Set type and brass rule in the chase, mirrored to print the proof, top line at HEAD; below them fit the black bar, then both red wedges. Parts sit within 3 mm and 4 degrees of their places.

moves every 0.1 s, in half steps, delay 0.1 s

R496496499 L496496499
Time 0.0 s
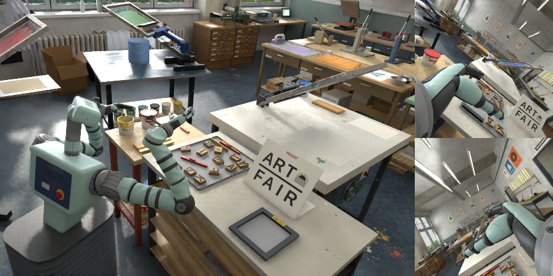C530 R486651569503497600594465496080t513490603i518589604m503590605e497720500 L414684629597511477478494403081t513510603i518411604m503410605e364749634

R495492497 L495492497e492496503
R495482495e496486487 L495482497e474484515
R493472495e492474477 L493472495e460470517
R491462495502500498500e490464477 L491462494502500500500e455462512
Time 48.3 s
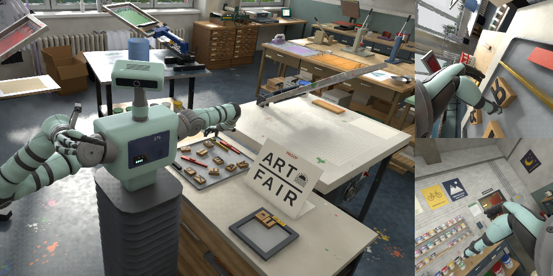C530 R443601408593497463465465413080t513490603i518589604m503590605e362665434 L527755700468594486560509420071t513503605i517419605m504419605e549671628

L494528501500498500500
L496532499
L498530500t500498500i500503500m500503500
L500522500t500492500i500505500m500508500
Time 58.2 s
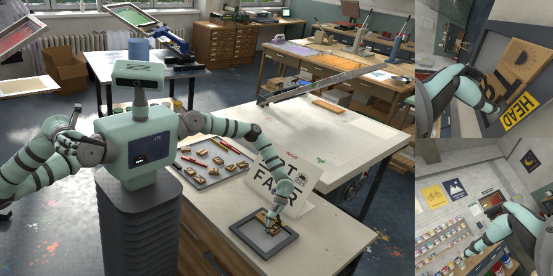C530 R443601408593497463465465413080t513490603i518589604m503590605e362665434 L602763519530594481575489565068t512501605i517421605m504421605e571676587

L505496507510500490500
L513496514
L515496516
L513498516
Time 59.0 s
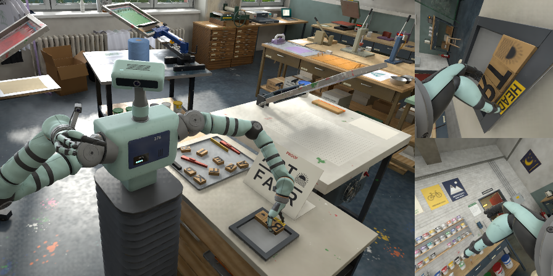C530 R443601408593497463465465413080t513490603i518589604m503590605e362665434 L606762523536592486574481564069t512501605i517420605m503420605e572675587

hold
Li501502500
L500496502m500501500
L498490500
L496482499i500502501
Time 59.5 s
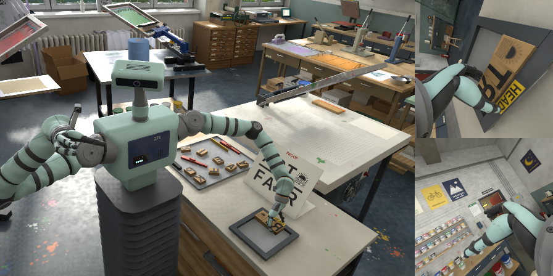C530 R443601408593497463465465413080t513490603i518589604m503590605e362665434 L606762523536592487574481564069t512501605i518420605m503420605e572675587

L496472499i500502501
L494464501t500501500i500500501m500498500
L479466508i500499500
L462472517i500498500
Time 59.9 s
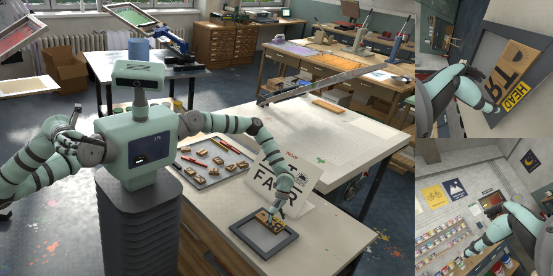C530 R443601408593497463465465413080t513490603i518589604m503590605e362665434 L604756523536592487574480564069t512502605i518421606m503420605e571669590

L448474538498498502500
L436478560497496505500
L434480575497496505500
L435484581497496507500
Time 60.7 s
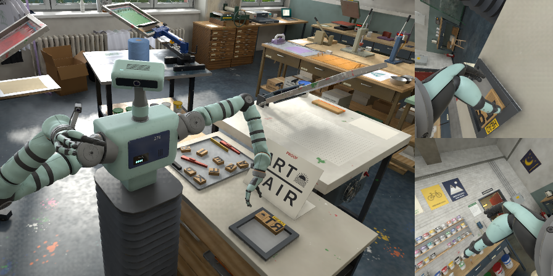C530 R443601408593497463465465413080t513490603i518589604m503590605e362665434 L579749551533593485571486569070t512502605i518419606m503419605e561651612

L455494589499496506500
L459494591497496507500
L462496592497496505500
L464498594497496505500
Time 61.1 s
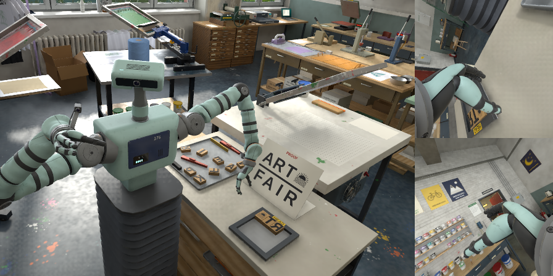C530 R443601408593497463465465413080t513490603i518589604m503590605e362665434 L570748571530594484570490571070t512502605i518419606m503419605e553640617

L466498593497496505500
L468498593498496502500e480486514
L470500595498496502500
L474502594499496504500
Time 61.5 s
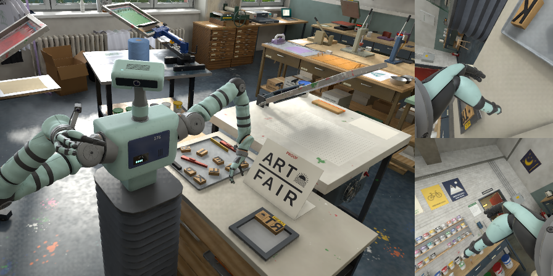C530 R443601408593497463465465413080t513490603i518589604m503590605e362665434 L562748592528594483567493574070t512502605i518419606m503419605e548635619

L479506597499496504500
L481506599497498505500
L485508600499498504500
L492512601499496504500
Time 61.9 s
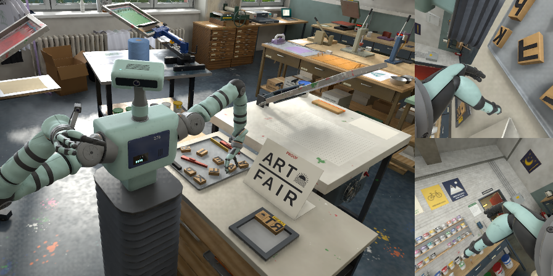C530 R443601408593497463465465413080t513490603i518589604m503590605e362665434 L557749614526595481565497576070t512502605i518419606m503419605e549637620

L499514596498496502500
L503516587500496502500
L510518565500498502500
L514520542500498500500
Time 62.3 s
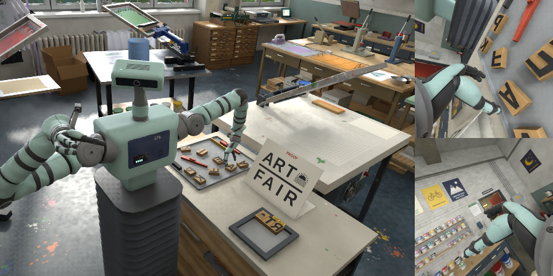C530 R443601408593497463465465413080t513490603i518589604m503590605e362665434 L558754635523595480563501578070t512502605i518419606m503419605e554652621

L507512519
hold
hold
hold
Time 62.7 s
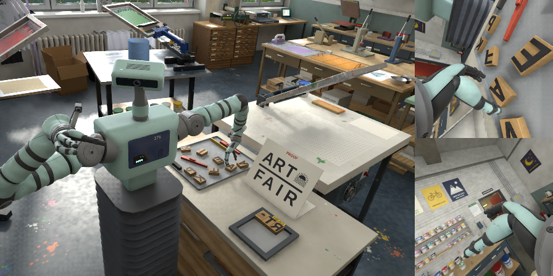C530 R443601408593497463465465413080t513490603i518589604m503590605e362665434 L559755638524595481563500578070t512502605i518419606m503419605e555656621

hold
hold
L502514500
L502528500500502500500
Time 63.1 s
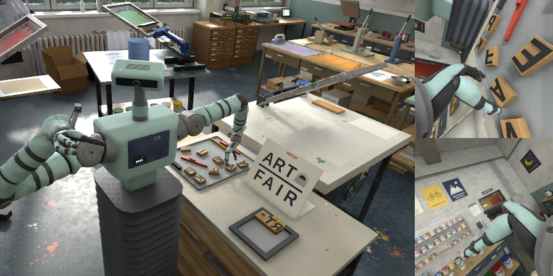C530 R443601408593497463465465413080t513490603i518589604m503590605e362665434 L559757638524595481562500578070t512502605i518419606m503419605e555657621

L502532500
L500530500t500497500i500501500m500503500
L500522500t500492500i500507500m500508500
L498512500t500495500i500504500m500503500
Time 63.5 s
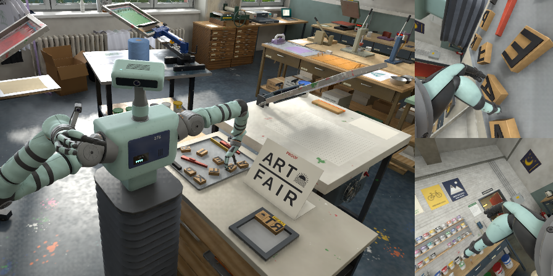C530 R443601408593497463465465413080t513490603i518589604m503590605e362665434 L559764638524595480563500577065t512499605i518421606m504422605e556664621

L498504498t501494500m500501500
L500500498t500499500m500502500
Lt500496500i500503500m500505500
Lt500501500
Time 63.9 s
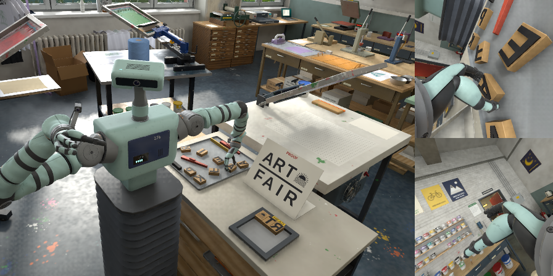C530 R443601408593497463465465413080t513490603i518589604m503590605e362665434 L559765638524595480563500578059t513495605i518424606m504424605e556665621

Lm500499500
Lt500494500i499500500m500501500
Lt501484499i499504500m500503499
L498488500t501477498i499510500m500507499
L498478500i500512500m500508499
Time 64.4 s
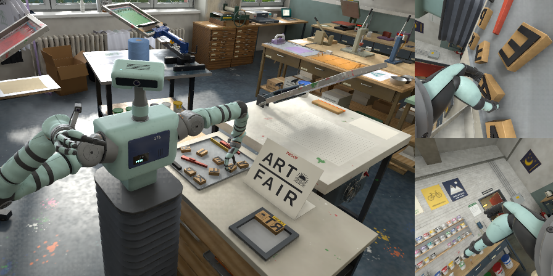C530 R443601408593497463465465413080t513490603i518589604m503590605e362665434 L559765638524595481563500578056t513493604i517425606m503425605e556664621

L498468498t501479498i500514500m500510499
L497460496i500514499
L493462481m500510499
L487470462502502500500
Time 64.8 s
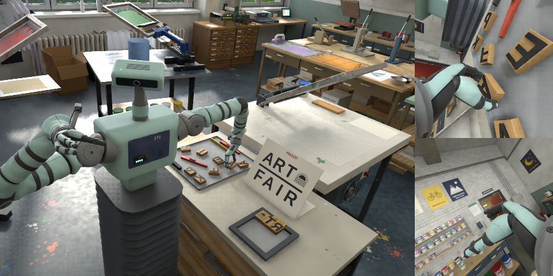C530 R443601408593497463465465413080t513490603i518589604m503590605e362665434 L559759638524595481563500578055t513493605i518426606m503426605e555658621

L491476437504502497500
L497478413506502497500
L503480400506504497500
L506482395505504495500
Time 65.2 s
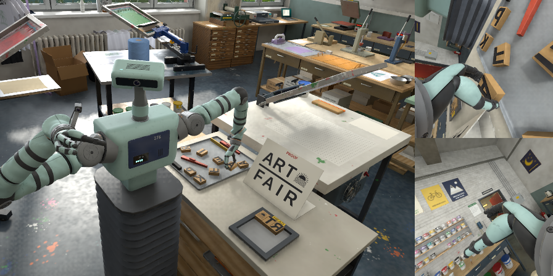C530 R443601408593497463464465414080t513490603i518589604m503590605e362665434 L558754625526595484564496577055t513493605i518426605m503426605e552644620

L512484396505504495500
L516486398503504495500
L519488401504504497500
L523488402504504497500t500478497i500512500
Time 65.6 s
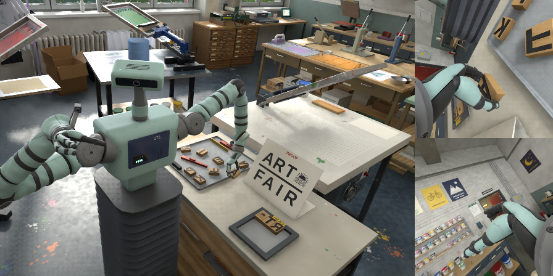C530 R443601408593497463464465413080t513490603i518589604m503590605e362665434 L560751602529595487566490574055t513493605i518426605m503426605e549636620

L528490404502504498500
L530492405500504498500
L530492405500504498500
L532494407
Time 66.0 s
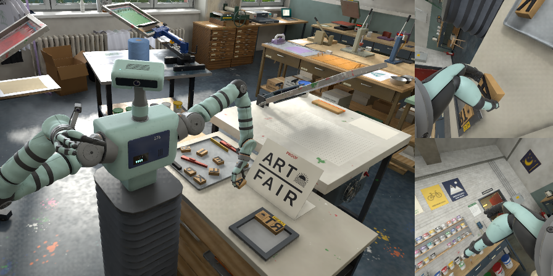C530 R443601408593497463465465413080t513490603i518589604m503590605e362665434 L568749577530595489569487571055t512493605i518426606m503426605e552638617

L535494409500502500500
L537494408498504502500
L539496410
L541498411496502501500
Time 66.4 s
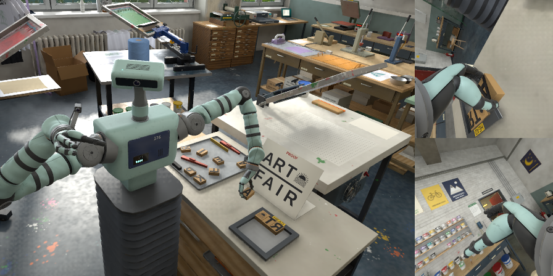C530 R443601408593497463465465413080t513490603i518589604m503590605e362665434 L576749557529595488571487570055t512493605i518426606m503426605e559648614

L545500413496504503500
L546500415497504505500
L550502416494504503500e535550447
L554504417494504503500
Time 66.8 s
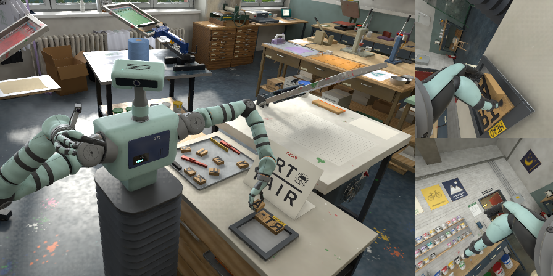C530 R443601408593497463465465413080t513490603i518589604m503590605e362665434 L585749539526595485573491568055t512493605i518426606m503426605e564658608

L557506419495502505500
L559508422495502505500
L561510430494504503500
L561512441494502503500
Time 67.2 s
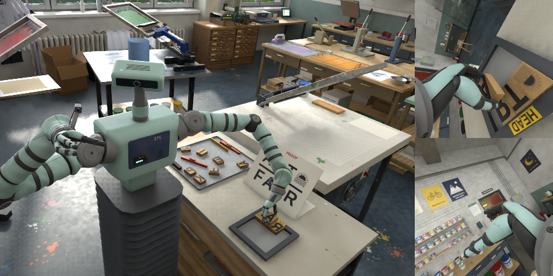C530 R443601408593497463465465413080t513490603i518589604m503590605e362665434 L598752520521596481575497566055t512493605i518426606m503426605e571671592

L552516460496500503500
L537516481496500501500
L519510495
L504502501500500498500
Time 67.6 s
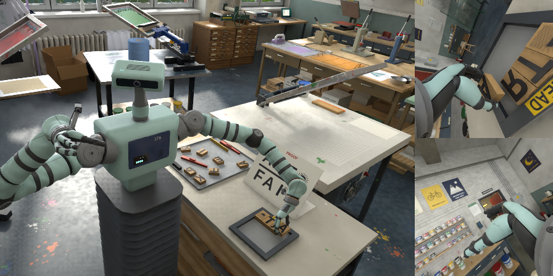C530 R444601407593497463465465413080t513490603i518589604m503590605e362665434 L609755510518596477576501565055t512493605i518426606m503426605e572681576

hold
hold
hold
hold
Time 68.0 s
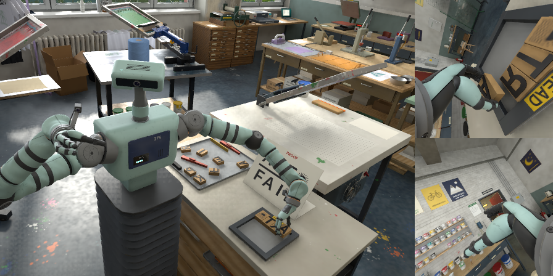C530 R443601408593497463465465413080t513490603i518589604m503590605e362665434 L610756510519596477576501565055t512493605i518426606m503426605e572681575

L499502504497500494500
L497508505496502491500
L497512505497502494500
L497514505
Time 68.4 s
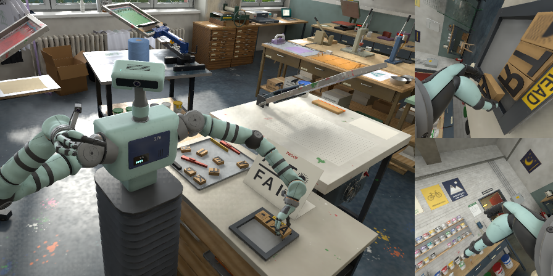C530 R443601408593497463465465413080t513490603i518589604m503590605e362665434 L610758511522594475577499564055t512493605i518426606m503426605e572681577

L496508501
L498502500
L496498503
L495498505
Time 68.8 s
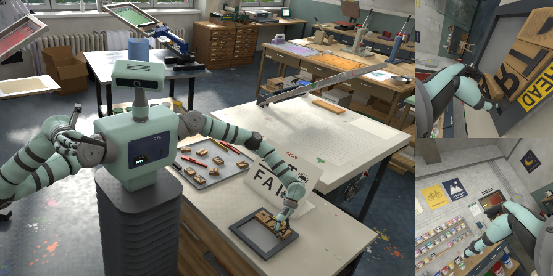C530 R443601408593497463465465413080t513490603i518589604m503590605e362665434 L610760511522594475577499564055t512493605i518426606m503426605e572683576

L497502505
L498506502
L498510502
L498512502
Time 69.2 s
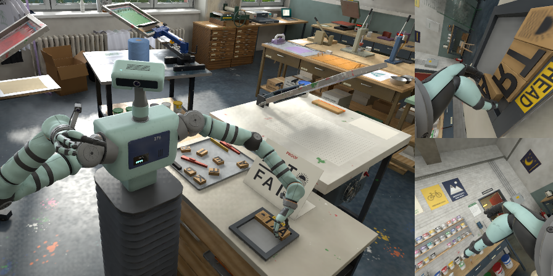C530 R443601408593497463465465413080t513490603i518589604m503590605e362665434 L610761511522594475577499564055t512493605i518426606m503426605e571684576

L498510502
L498506500
L498502502
hold
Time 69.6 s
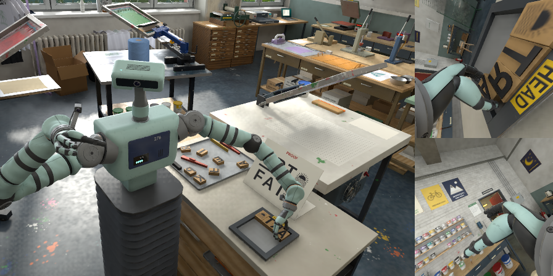C530 R443601408593497463465465413080t513490603i518589604m503590605e362665434 L610764511522594475577499564055t512493605i518426606m503426605e571686575

hold
Lt500484498i500510500m500507499
Lt500495500i500503500m500502500
Lt500501500i500499500m500499500
Lt500501500i500498500m500499500
Lt500501500i500498500m500498500
L498496500t500502500i500498500m500498500
Lt500506500i500496500m500496500
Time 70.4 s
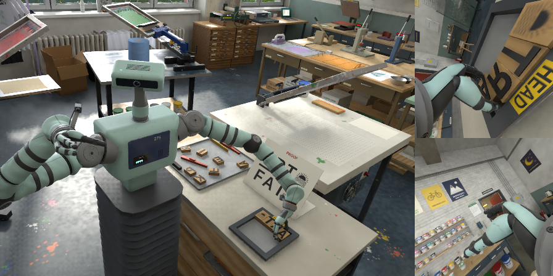C530 R443601408593497463465465413080t513490603i518589604m503590605e362665434 L610764511522594475577499564060t512496604i518423606m503423605e571686575

Lt501505500m500497500
Li500499500
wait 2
Lt501502500
Lt501503500
hold
L498496502502500498500
